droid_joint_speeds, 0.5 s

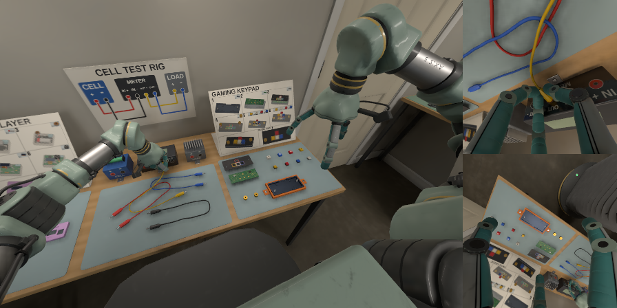R joints 109 76 -81 123 -125 142 86, 334 -381 285, 0 0 -100, 0 100 0, 142, tips 0 -82 147, 71 41 147, -71 41 147. L joints 71 16 -74 63 -134 88 100, 646 63 36, 19 -23 -96, 17 97 -19, 4, tips 0 15 146, 5 -5 144, -4 -6 143. Torso joints 333. Base. Camera 97 -31 589, 66 -26 -71, -37 -93 0

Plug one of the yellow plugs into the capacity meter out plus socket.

[0.01, 0.01, 0.01, 0.02, 0.01, 0.01, 0.01, 0.00, 0.000, 0.000, 0.000, 0.000, 0.000, 0.000, 0.000, 0.000, 0.000, -0.02, 0.08, -0.01, 0.21, -0.04, 0.03, 0.12, 0.77, 0.000, 0.000, 0.000, 0.000, 0.000, 0.000, 0.000, 0.000, 0.000, 0.000, 0.001, 0.000, -0.001]
